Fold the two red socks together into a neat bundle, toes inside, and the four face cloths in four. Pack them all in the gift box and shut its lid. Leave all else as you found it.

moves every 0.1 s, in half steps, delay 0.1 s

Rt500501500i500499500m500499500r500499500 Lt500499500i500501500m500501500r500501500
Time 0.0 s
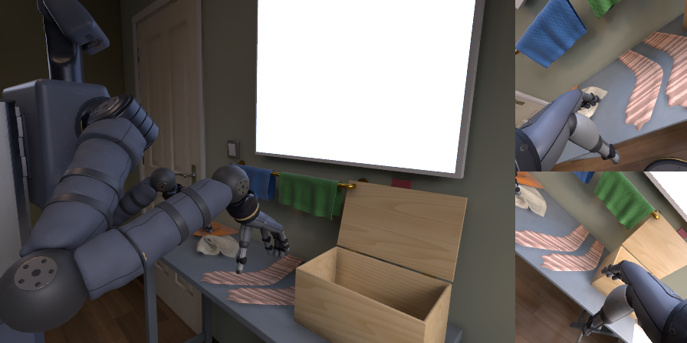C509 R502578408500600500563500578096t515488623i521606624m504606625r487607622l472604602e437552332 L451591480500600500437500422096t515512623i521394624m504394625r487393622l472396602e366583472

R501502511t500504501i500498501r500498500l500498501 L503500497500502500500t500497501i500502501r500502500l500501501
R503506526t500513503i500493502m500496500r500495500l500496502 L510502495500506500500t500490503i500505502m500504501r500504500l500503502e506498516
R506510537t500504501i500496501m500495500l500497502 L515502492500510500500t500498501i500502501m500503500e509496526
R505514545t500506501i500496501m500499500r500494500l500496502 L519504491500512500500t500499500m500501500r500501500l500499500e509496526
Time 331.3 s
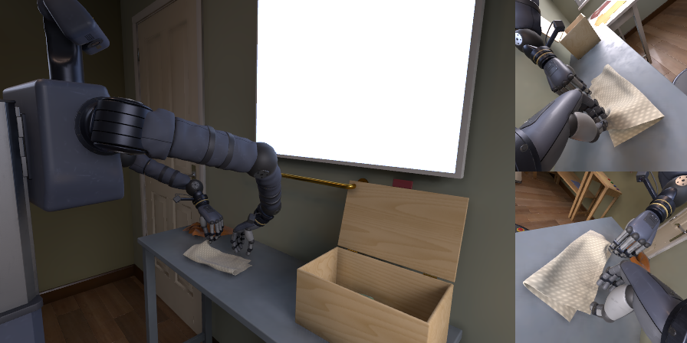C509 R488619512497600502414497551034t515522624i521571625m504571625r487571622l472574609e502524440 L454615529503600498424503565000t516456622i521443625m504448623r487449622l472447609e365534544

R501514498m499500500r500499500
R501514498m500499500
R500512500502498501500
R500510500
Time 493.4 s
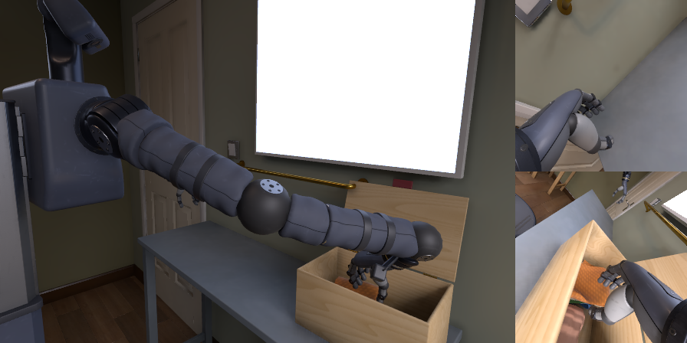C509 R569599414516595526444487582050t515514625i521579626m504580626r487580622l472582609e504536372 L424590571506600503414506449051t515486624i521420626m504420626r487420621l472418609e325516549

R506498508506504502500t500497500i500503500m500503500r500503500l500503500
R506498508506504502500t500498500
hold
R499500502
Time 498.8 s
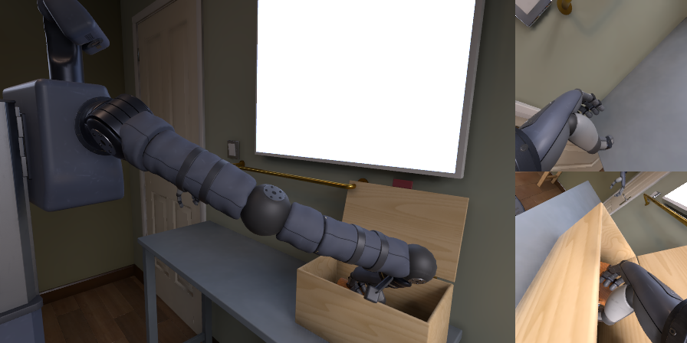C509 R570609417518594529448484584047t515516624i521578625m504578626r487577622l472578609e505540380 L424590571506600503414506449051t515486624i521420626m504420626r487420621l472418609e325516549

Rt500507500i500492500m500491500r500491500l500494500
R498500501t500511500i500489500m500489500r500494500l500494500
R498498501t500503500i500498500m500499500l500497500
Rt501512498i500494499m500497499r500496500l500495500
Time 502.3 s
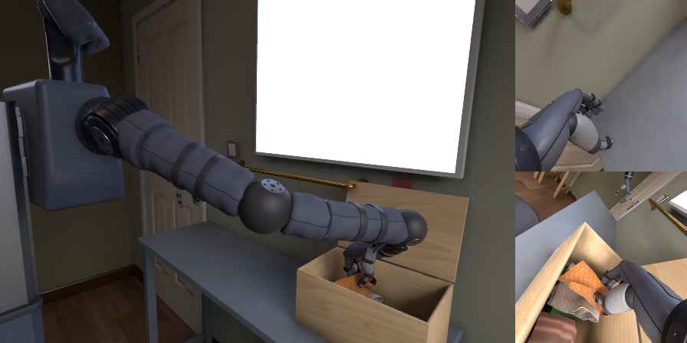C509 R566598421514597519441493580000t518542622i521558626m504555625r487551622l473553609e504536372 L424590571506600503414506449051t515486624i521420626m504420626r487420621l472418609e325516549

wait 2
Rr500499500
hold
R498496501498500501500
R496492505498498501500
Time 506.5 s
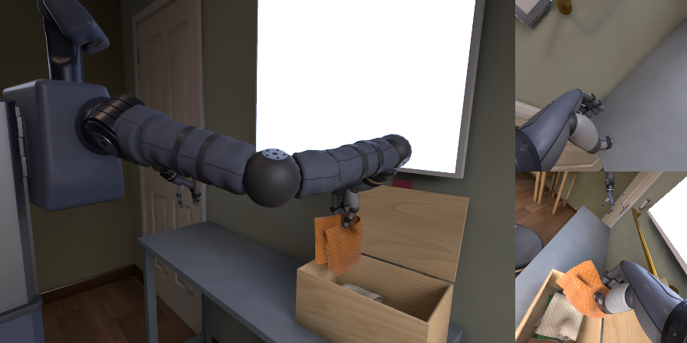C509 R556561429502600506447496584000t517542623i521558626m504555625r487550622l473552609e507522366 L424590571506600503414506449051t515486624i521420626m504420626r487420621l472418609e325516549

R484466506500522506500
R483472509501522504500
R482482511501522504500
R483490514501524502500
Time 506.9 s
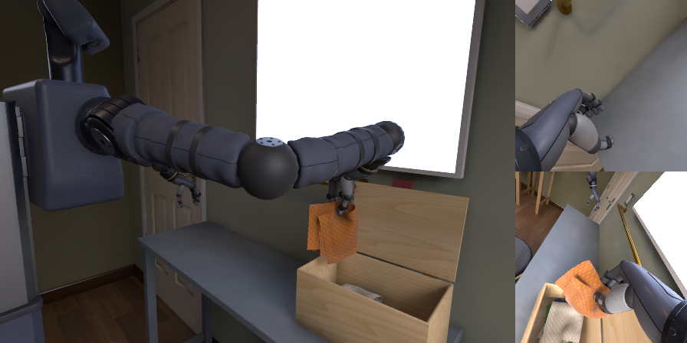C509 R553554430499600506462494592000t517542623i521558626m504555625r487550622l473552609e505517359 L424590571506600503414506449051t515486624i521420626m504420626r487420621l472418609e325516549

R482496518502526501500
R481498522502526501500
R478500525502526501500
R476500526502526501500
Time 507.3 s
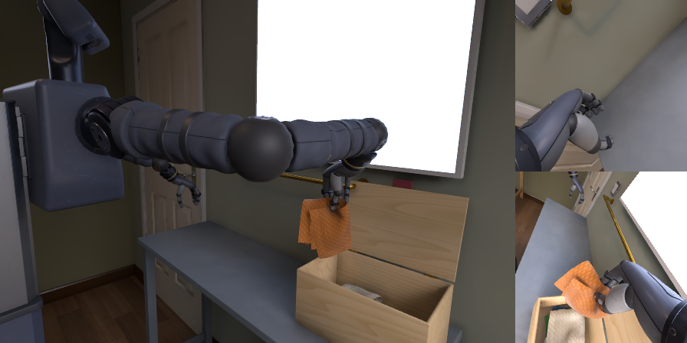C509 R549552434499600507480493598000t517542623i521558626m504555625r487550622l473552609e502508353 L424590571506600503414506449051t515486624i521420626m504420626r487420621l472418609e325516549

R474500530502526501500
R474500532502528499500
R473500534502528499500
R471500535502526501500i499486495e497486497
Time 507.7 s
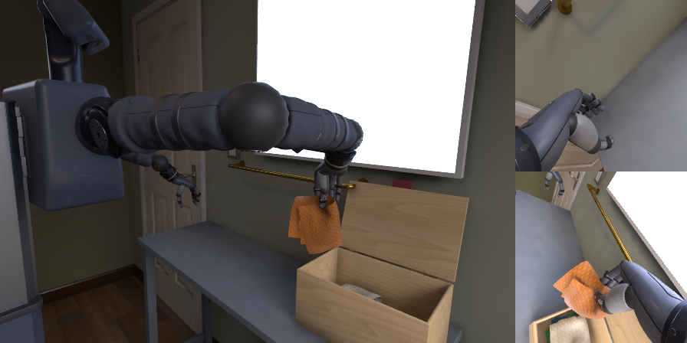C509 R543552441501600508501492600000t516542623i521558626m504555625r487550622l473552609e499498349 L424590571505600503414506449051t515486624i521420626m504420626r487420621l472418609e325516549

R470498537502526501500e500500500
R470500537500528500500
R469508541500528500500
R468516545502528501500
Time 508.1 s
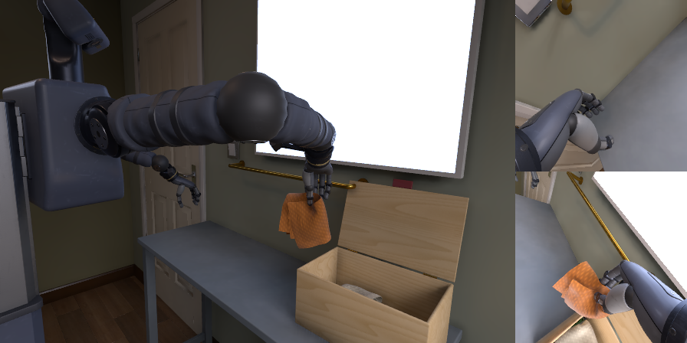C509 R537553448502600508521491597000t516542623i522558626m504555625r487550622l473552609e499497349 L424590571506600503414506449051t515486624i521420626m504420626r487420621l472418609e325516549

R471524548502530501500
R473530548500530500500
R475534551500528500500
R475538551500528500500
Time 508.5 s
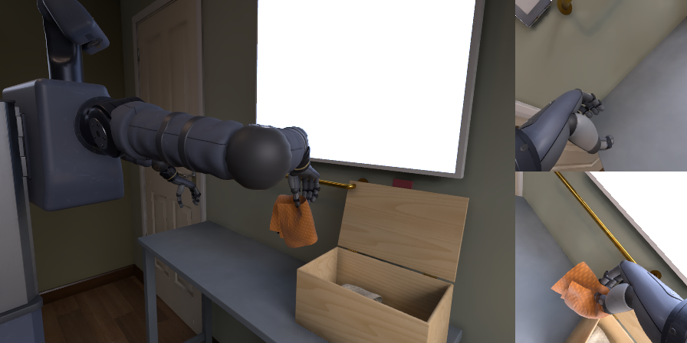C509 R530558459503600508542491590000t515542623i522558626m504556625r487550622l473552609e502516354 L424590571506600503414507449051t515486624i521420626m504420626r487420621l472418609e325516549

R477538550501526498500
R480538546501522498500
R481536542500518500500
R484536539498518499500
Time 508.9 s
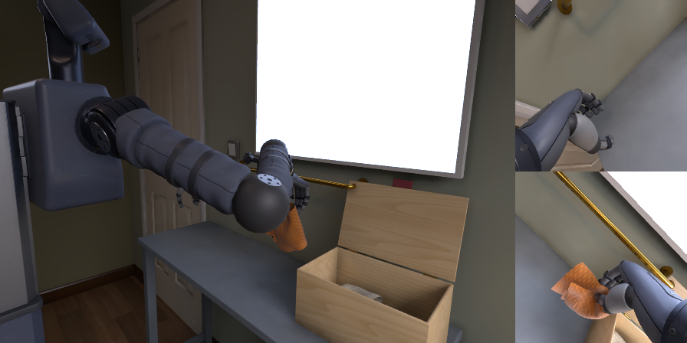C509 R525566470505600508559491580000t515542623i522557626m504556625r487550622l473552609e503535367 L424590571506600503414506449051t515486624i521420626m504420626r487420621l472418609e325516549

R487538538498518499500
R489538538500516500500
R489538536501512498500
R493538531501510498500
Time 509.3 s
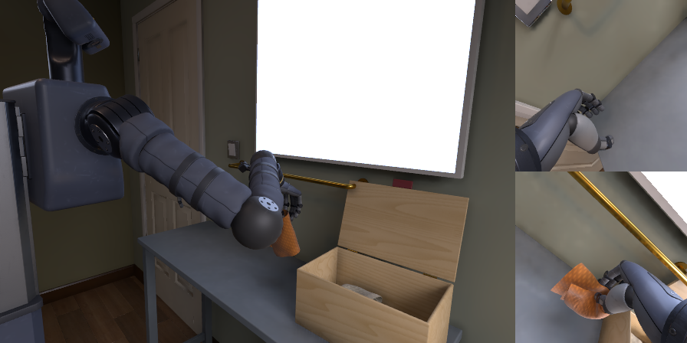C509 R522575478506600507569491572000t515542623i522557626m504556625r487550622l473552609e501546378 L424590571505600503414506449051t515486624i521420626m504420626r487420621l472418609e325516549

R495538524500508500500
R499536518
R500534515
R499532512502500499500
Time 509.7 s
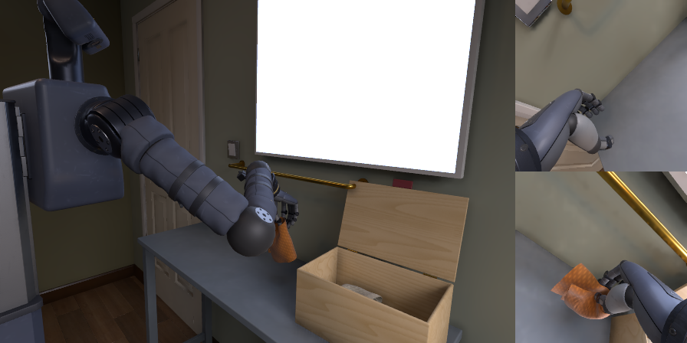C509 R521583484507600506573491568000t515542623i522557626m504556625r487550622l473552609e498552385 L424590571506600503414506449051t515486624i521420626m504420626r487420621l472418609e325516549

R500530508
R500526506502500499500
R501516502
R500506500501500498500
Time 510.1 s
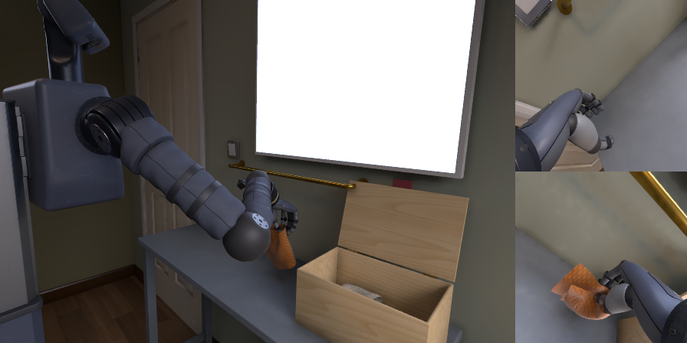C509 R521590487507599508573490568000t515542623i522557626m504556625r487550622l473552609e496555386 L424590571506600503414507449051t515486624i521420626m504420626r487420621l472418609e325516549

hold
hold
R496506499
R495512496502502499500
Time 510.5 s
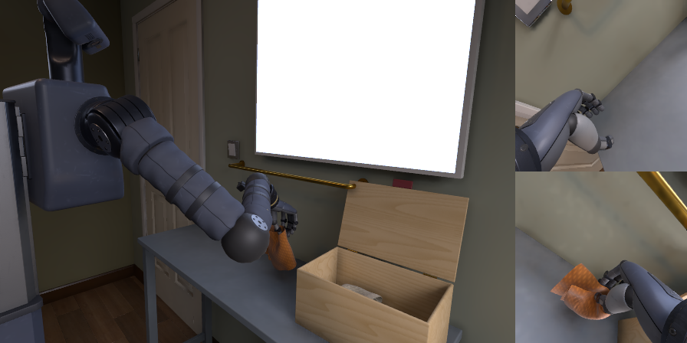C509 R522590487508599508573489568000t515542623i522557626m504556625r487550622l473552609e496556386 L424590571506600503414506449051t515486624i521420626m504420626r487420621l472418609e325516549

R493518494503502497500
R493518494504500495500
R492520493
R491522489503500497500
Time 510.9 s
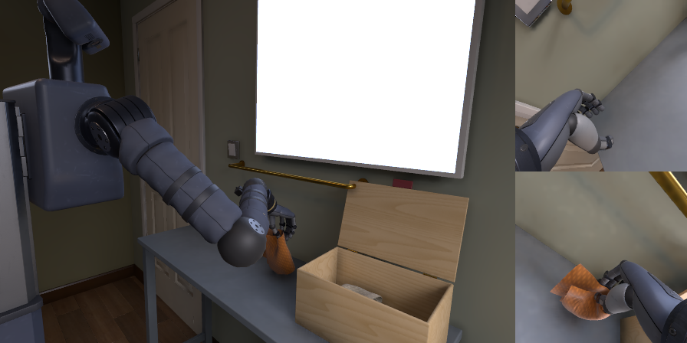C509 R520594486510599510573486567000t515542623i522557626m504556625r487550622l473552609e494557384 L424590571506600503414506449051t515486624i521420626m504420626r487420621l472418609e325516549

R487524488504500495500
R486524485503500497500
R484524485503500497500
R482524482503502497500
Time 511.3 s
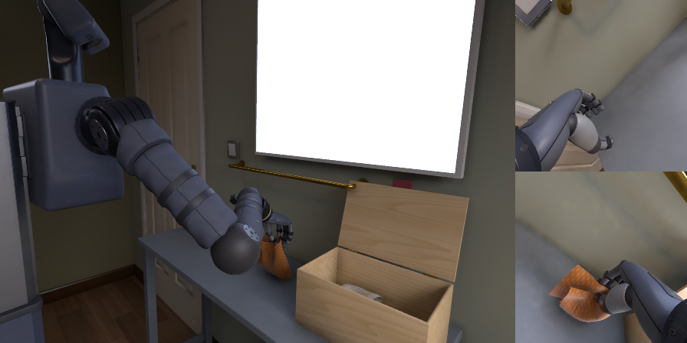C509 R518599483513598512572482567000t515542623i522557626m504556625r487550622l473552609e491559380 L424590571506600503414506449051t515486624i521420626m504420626r487420621l472418609e325516549

R480526482503500497500
R480526482
R480526482502500499500
R480526482
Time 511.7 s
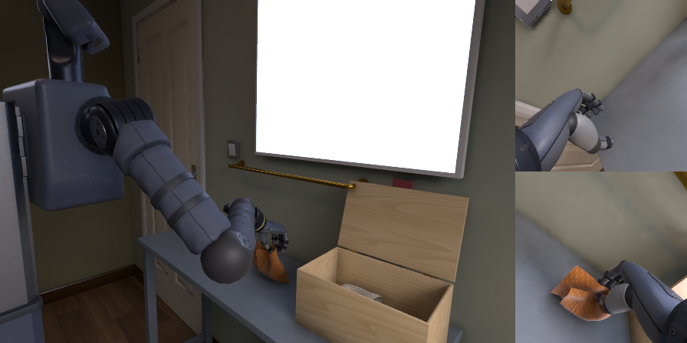C509 R514605479515598514572479566000t515542623i522557626m504556625r487550622l473552609e487561375 L424590571506600503414506449051t515486624i521420626m504420626r487420621l472418609e325516549

R480526482
R478524481501500498500
R478524481e489502482
R480524482
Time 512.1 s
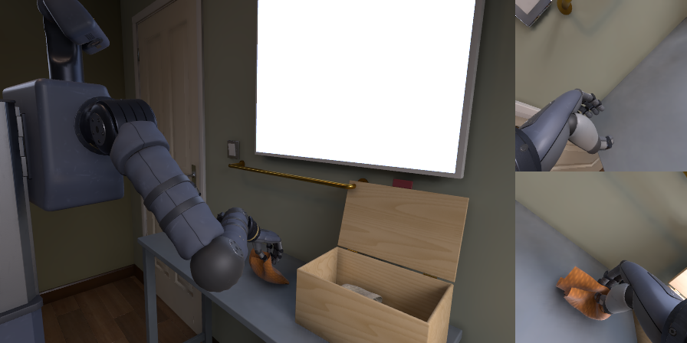C509 R509610475516598515572478566000t515542623i522557626m504556625r487550622l473552609e483562371 L424590571506600503414506449051t515486624i521420626m504420626r487420621l472418609e325516549

R480522482
R480522482
R480520482
R480518482
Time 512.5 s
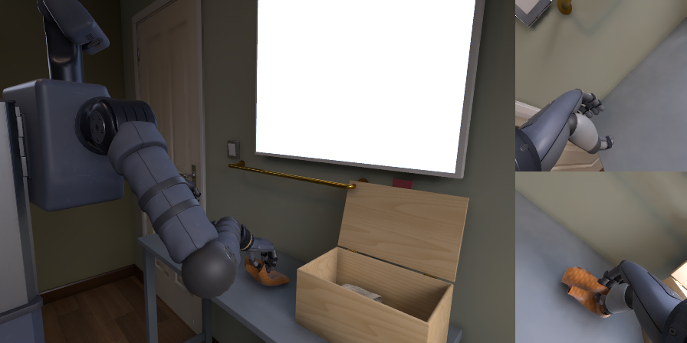C509 R504616471516598515572478566000t515542623i522557626m504556625r487550622l473552609e480563366 L424590571506600503414506449051t515486624i521420626m504420626r487420621l472418609e325516549

R482516484
R484514485
R484512485
R485510487
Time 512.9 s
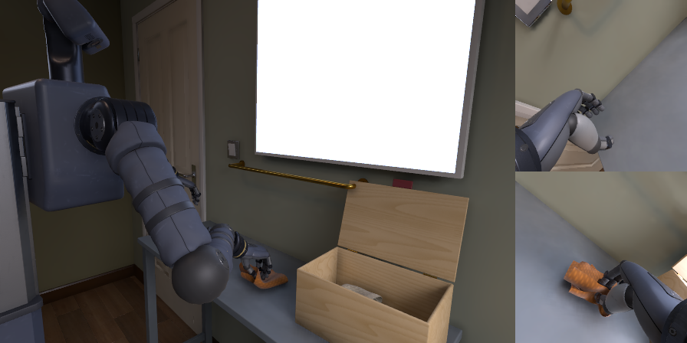C509 R501619468516597515572478566000t515542623i522557626m504556625r487550622l473552609e478563364 L424590571506600503414507449051t515486624i521420626m504420626r487420621l472418609e325516549

R487508488
R489506488
hold
R499502498
